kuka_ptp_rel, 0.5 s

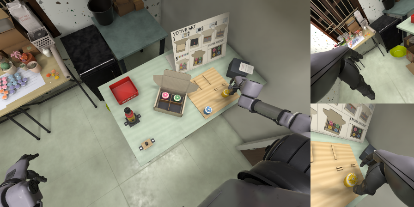R joints -37 52 83 5 -34 88, 254 -668 106, -1 0 -100, 58 -82 0, 40, tips 15 9 124, 24 84 125, 5 43 74, -11 40 66, -27 38 60. L joints 1 25 108 21 -70 8, 487 386 229, 0 0 -100, -100 0 0, 96, tips 15 12 123, 26 -105 124, 5 -106 125, -16 -106 122, -40 -102 103. Torso joints 643. Base. Camera 205 -34 930, 29 -22 -93, -60 -80 0

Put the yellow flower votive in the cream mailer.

R: PTP_REL {A1 8.64, A2 -8.74, A3 -10.62, A4 -3.58, A5 4.98, A6 -7.01}
R: GRIP(40.2)
